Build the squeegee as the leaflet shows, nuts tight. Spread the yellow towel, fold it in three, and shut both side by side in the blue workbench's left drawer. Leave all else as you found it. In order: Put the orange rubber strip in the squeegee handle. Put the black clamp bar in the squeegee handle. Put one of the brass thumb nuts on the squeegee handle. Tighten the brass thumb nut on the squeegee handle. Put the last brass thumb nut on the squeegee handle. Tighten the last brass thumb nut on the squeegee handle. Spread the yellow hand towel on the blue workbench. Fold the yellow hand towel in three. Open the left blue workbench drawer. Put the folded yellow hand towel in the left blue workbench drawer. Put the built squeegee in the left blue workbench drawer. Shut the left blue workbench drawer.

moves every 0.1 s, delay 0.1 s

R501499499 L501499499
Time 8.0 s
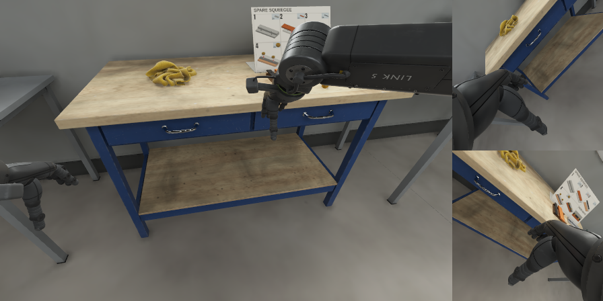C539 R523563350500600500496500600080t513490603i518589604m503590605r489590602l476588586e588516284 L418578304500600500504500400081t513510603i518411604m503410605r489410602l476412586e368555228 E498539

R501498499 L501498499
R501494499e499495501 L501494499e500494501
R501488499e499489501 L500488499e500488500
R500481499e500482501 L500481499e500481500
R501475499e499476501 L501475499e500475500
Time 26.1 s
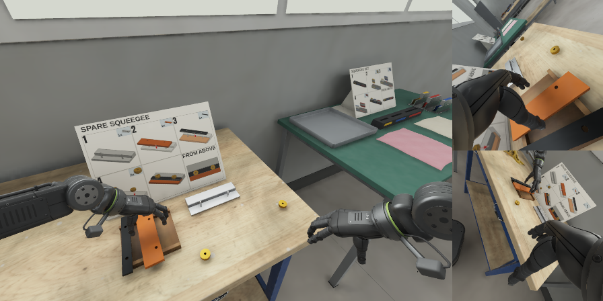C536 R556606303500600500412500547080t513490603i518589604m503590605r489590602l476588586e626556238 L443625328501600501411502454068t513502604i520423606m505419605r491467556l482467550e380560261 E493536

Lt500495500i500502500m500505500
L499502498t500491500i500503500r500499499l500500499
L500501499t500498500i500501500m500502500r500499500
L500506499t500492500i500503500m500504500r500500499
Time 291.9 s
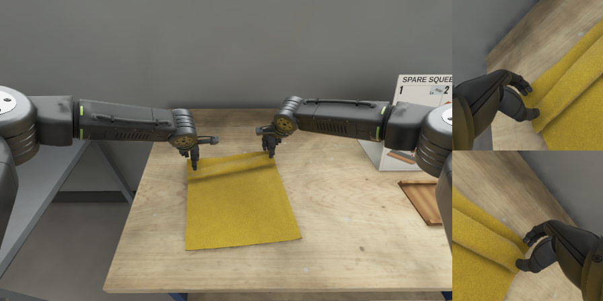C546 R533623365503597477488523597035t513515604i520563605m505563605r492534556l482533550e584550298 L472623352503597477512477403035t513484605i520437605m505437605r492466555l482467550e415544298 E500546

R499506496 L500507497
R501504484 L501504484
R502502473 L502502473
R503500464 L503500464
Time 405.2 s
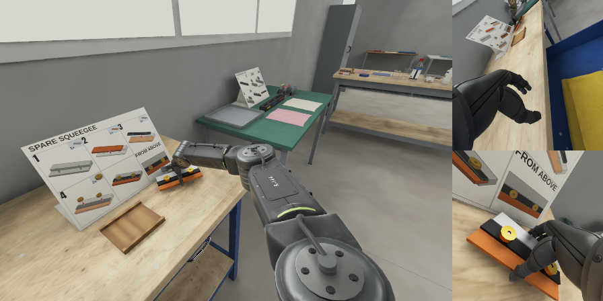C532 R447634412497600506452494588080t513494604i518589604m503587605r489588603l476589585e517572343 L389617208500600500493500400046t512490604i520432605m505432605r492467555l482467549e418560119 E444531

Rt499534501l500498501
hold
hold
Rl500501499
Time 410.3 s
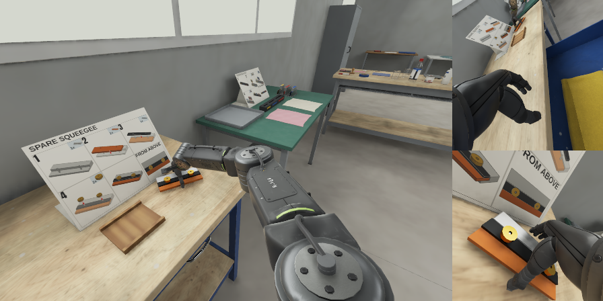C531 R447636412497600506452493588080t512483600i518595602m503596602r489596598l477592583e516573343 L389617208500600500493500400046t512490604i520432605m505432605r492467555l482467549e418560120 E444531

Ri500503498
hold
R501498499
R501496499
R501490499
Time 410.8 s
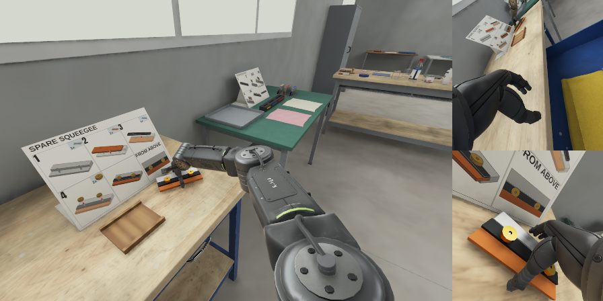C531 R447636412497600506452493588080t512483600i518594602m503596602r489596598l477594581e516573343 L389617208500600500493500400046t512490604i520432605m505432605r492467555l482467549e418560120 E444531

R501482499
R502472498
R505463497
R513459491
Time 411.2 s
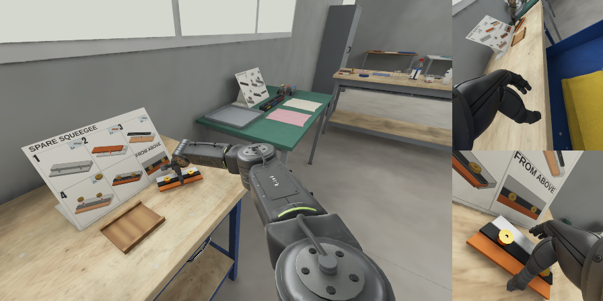C531 R447631412497600506452493588080t512483600i518594602m503596602r489596598l477594581e518571344 L389617208500600500493500400046t512490604i520432605m505432605r492467555l482467549e418560120 E444531

R522459485
R531466478e547481499
R538474474
R532484478
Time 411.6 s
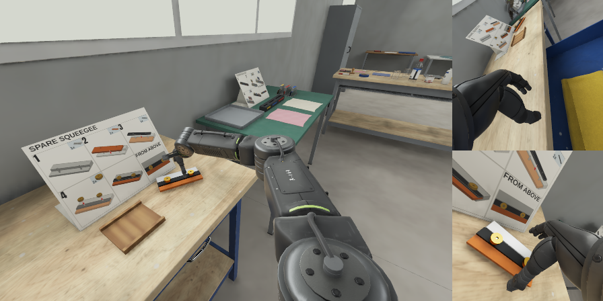C531 R452619408497600506452493588080t512483600i518594602m503596602r489596598l477594581e529565344 L389618208500600500493500400046t512490604i520432605m505432605r492467555l482467549e418560120 E444531

R520492486
hold
hold
hold
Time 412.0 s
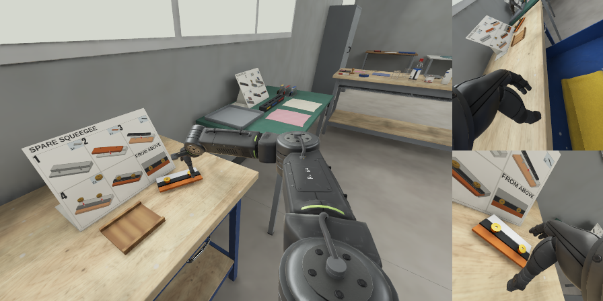C531 R460615403497600506452493588080t512483600i518594602m503596602r489596598l477594581e538563344 L389618208500600500493500400046t512490604i520432605m505432605r492467555l482467549e417560120 E444531

hold
hold
Rt500501501i501502499m500499501r500496501l500499500
Rt500503502i501499501m501497502r500472502l501487507
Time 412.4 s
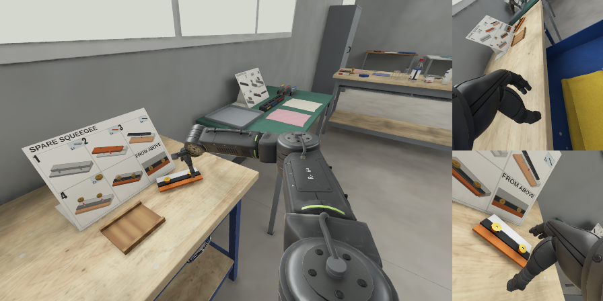C531 R460615403497600506452493588080t512483600i518594602m503596602r489596598l477594581e539563343 L389618208500600500493500400046t512490604i520432605m505432605r492467555l482467549e418560120 E444531

Rt500506503i502496502m502495503r501445485l503459505
Rt500506503i502495502m502495503r502444463l505443485
Rm501496502r503465459l505453464
hold
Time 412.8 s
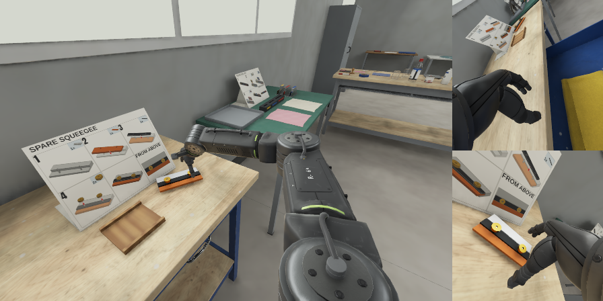C531 R460615403497600506452493588080t512487602i520591604m505592604r490544586l479555587e539563343 L389618208500600500493500400046t512490604i520432605m505432605r492467555l482467549e418560120 E444531

Rl501496480
Rl501500496
R497501495501497501500t500504501i500493501m500495500r500501496l500501497 L502499505500499500500t500499500i500501500
R490505483505490503500t500510501i500487501m500490500 L504498518500497500500t500493500i500503500m500503500r500499499
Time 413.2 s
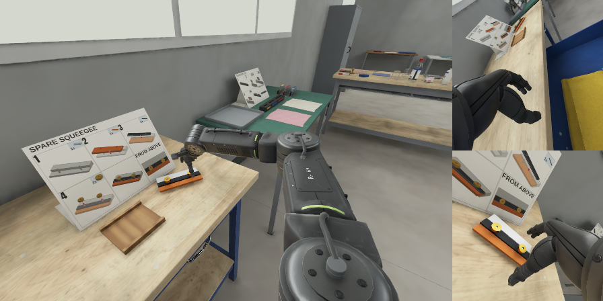C531 R460615403497600506452493588080t512489603i520589604m505590605r491533559l482532552e539563343 L389618208500600500493500400046t512490604i520432605m505432605r492467555l482467549e418560120 E444531

R481510468509481505500t500511501i500486501m500488500 L508498535500494501500t500499500i500501500m500501500r500499500
R473515452513472506500t500513500i500488500m500488500 L511497553500491501500t500493500i500504500m500504500r500500499
R468518440514465506500t500512500i500490500m500488500 L513496566501489501500t500502500i500499500m500500501r500500501l500501501
R467517431515460505500t500511500i500496500m500489500 L514495573501488500500i500499500m500499500
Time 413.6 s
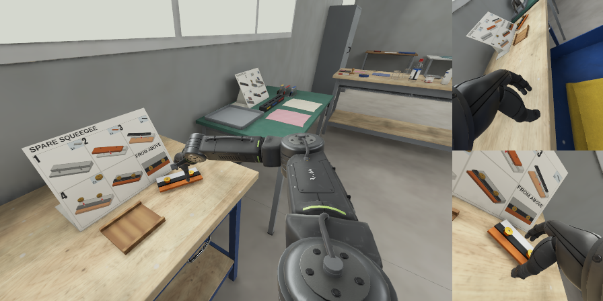C531 R455618395491599513439484577062t512501604i520574606m505577605r491534555l482533550e542564343 L391618217499600499498499400040t513486605i520434605m505434605r492466555l482467549e411560125 E444531

R469515426515457503500t500506500i500496500m500495500 L515495576501488500500t500503500m500499500
R473512423514456502500t500502500i500499500m500499500 L516495576502488500500e459500572
R476509421513456500500t501509499i499494499m500497499r500500499l501500499e500501500 L516495576502488501500
R479506420512456498500t501500500i500499500m500499500r501500500l501500500e494498502 L516495576502486501500
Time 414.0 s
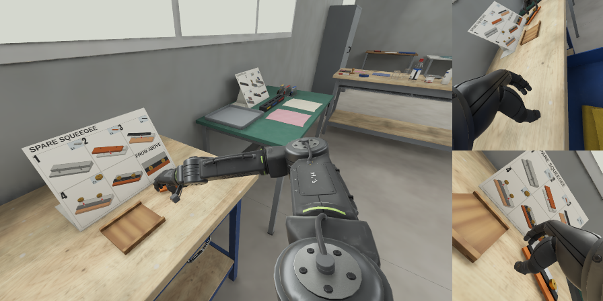C531 R444623373479595523412471538045t512511604i520568606m505568605r491534555l482533550e545566342 L395617241500600499512499401042t512488605i520433605m505433605r492466556l482468550e397561145 E444531

R481503420512456496500t501508499i500496499m500495499r500500499l501500499e489493504 L516495576502484501500
R483501420510456494500t500497500i500502500m500500501r500500501l500499500 L515494576503481501500
R485498422509456492500 L515494571503480501500
R486495426508456491500 L514494562503480501500
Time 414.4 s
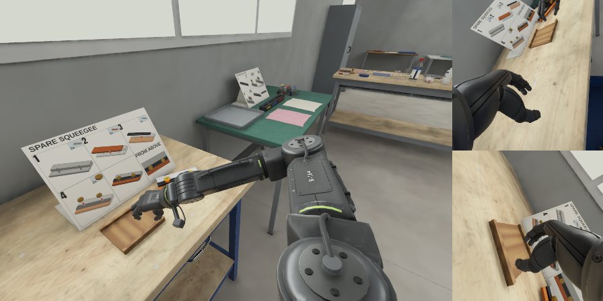C531 R437624347471593524404473488036t513516604i520564605m505565605r492534555l482533550e543565342 L400615266500600500528500404042t512488605i520433605m505433605r492466556l482468550e388561171 E444531

R487493430507456490500 L511494547503484501500
R488491434505456488500m500500499l500501500 L507495528502490501500
R488489438503456487500 L503497512502495501500
R488487442501456485500
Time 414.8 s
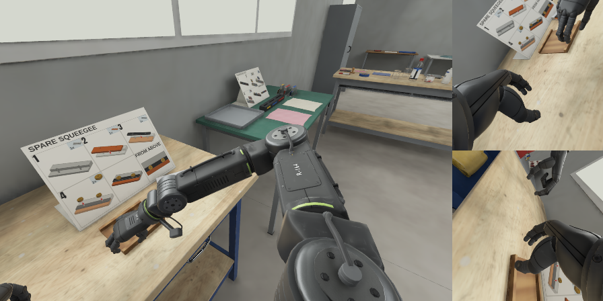C532 R433623324471594518419486443042t513512604i520567605m505567606r492534556l482532550e532559344 L403613283499600501545502411042t512488605i520433605m505433605r492466556l482468550e388563190 E444531

R488485447499456485500
R488484453497456484500e438496494
R487482458496458483500
R486480463494461483500
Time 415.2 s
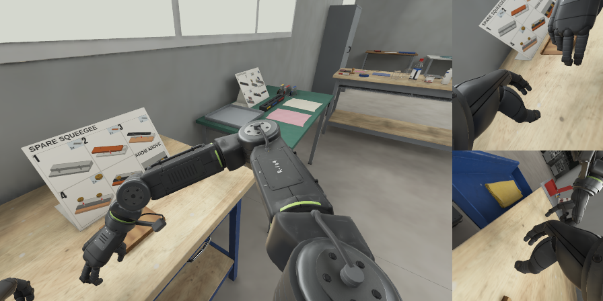C531 R429619308482598508454498411042t513512604i520567605m505566605r492534556l482533550e515557344 L403613285498600503547503412042t512488605i520433605m505433605r492466556l482468550e389563192 E444531

R487481469494468484500
R491487480496479489500
R496493489
R500497496
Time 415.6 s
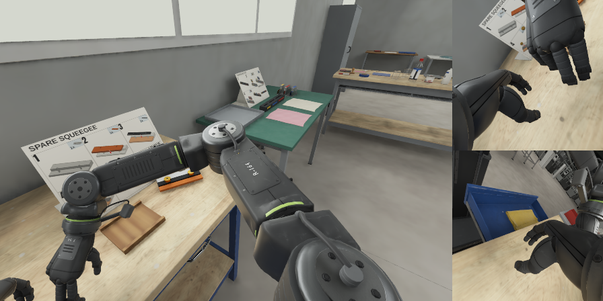C531 R426613297498600498490498401042t513512604i520567605m505566605r492534556l482533550e497556340 L404613285498600503547503412042t512488605i520433605m505433605r492466556l482468550e389563191 E444531

hold
hold
hold
B501497500
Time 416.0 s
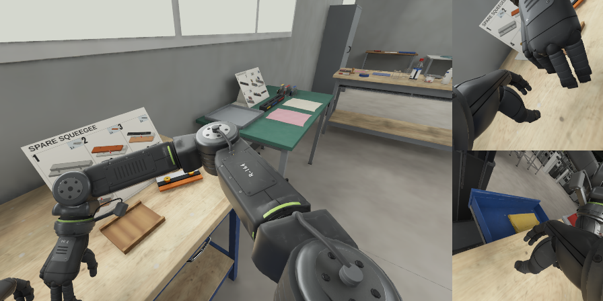C532 R426613296500600497493497400042t513512604i520567605m505566605r492534556l482533550e495556339 L403613285498600503547503412042t512488605i520433605m505433605r492466556l482468550e389563191 E444531

B502491500
B503482500
B504474500
B505467499
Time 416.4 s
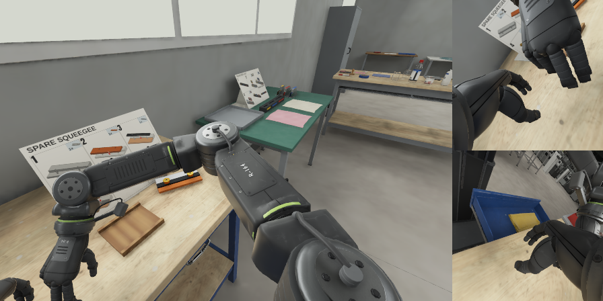C531 R426613297500600498493498400042t513512604i520567605m505566605r492534556l482533550e496556340 L404613285499600503547503412042t512488605i520433605m505433605r492466556l482468550e390563193 E444531

B507460499
B508454500
B509448500
B510443499
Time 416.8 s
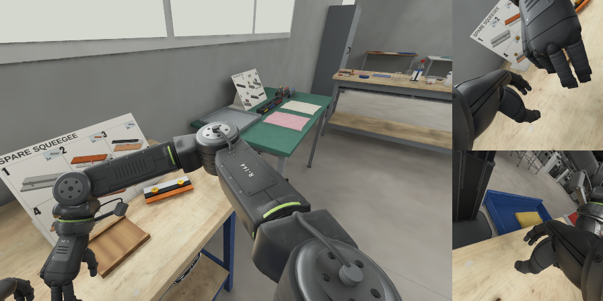C531 R426613297500600498493498400042t513512604i520567605m505566605r492534556l482533550e495556339 L403613285499600503547503412042t512488605i520433605m505433605r492466556l482468550e389563192 E444531

B511439499
B511436500
B511434500
B512433499
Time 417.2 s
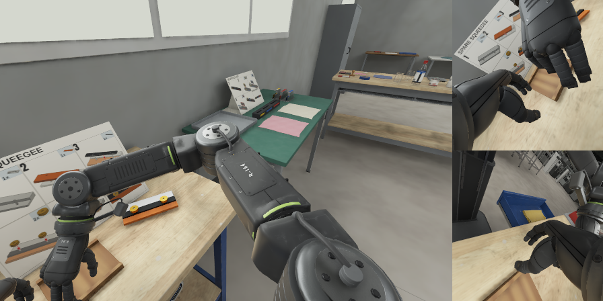C531 R426613297500600498493498400042t513512604i520567605m505566605r492534556l482533550e495556339 L403613285499600503547503412042t512488605i520433605m505433605r492466556l482468550e389563192 E444531

B512433499
B511433500
B511435500
B511438499
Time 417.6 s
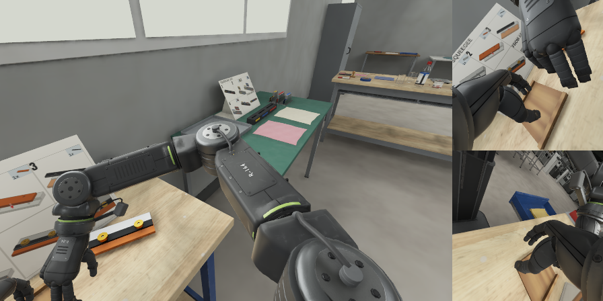C532 R426613296500600497493497400042t513512604i520567605m505566605r492534556l482533550e495556339 L404613285498600503547503412042t512488605i520433605m505433605r492466556l482468550e389563191 E444531

B510442499
B509446500
B508452500
B507458499
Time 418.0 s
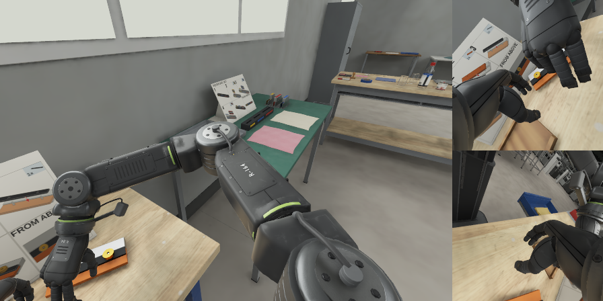C532 R426613296500600497493497400042t513512604i520567605m505566605r492534556l482533550e496556341 L403613284498600503547503412042t512488605i520433605m505433605r492466556l482468550e390563193 E444531

B506465499
B505472500
B504479500
B502487500
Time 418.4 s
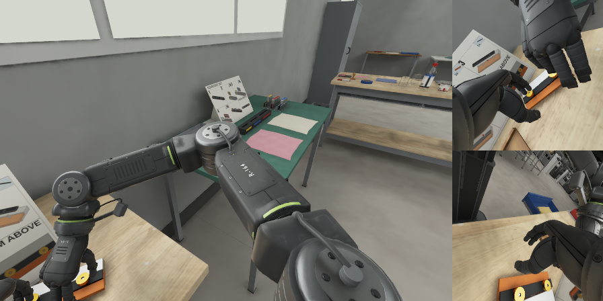C532 R425613296500600497493497400042t513512604i520567605m505566605r492534556l482533550e494556338 L403613284498600503547503412042t512488605i520433605m505433605r492466556l482468550e388563190 E444531

hold
hold
hold
hold
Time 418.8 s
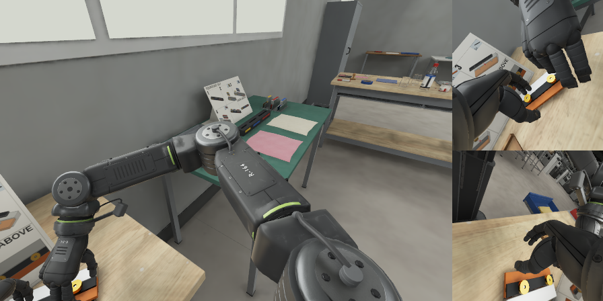C532 R425613296500600497493497400042t513512604i520567605m505566605r492534556l482533550e494556338 L403613284498600503547503412042t512488605i520433605m505433605r492466556l482468550e389563191 E444531

L501500501
hold
hold
hold
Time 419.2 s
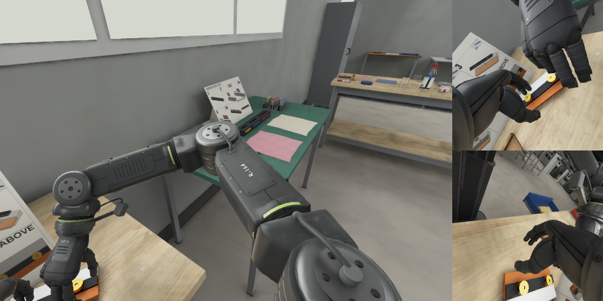C532 R426613296500600497493497400042t513512604i520567605m505566605r492534556l482533550e495556339 L403613285498600503547503412042t512488605i520433605m505433605r492466556l482468550e389563191 E444531

hold
E510503
E534511
E567523
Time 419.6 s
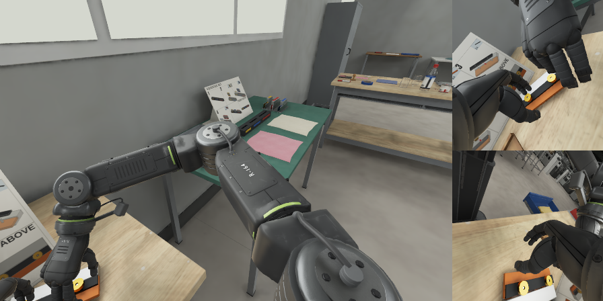C532 R426613297500600498492498400042t513512604i520567605m505566605r492534556l482533550e496556339 L404613285498600503546503411042t512488605i520433605m505433605r492466556l482468550e389563192 E445531

E599535
E622543
E631546
E624543
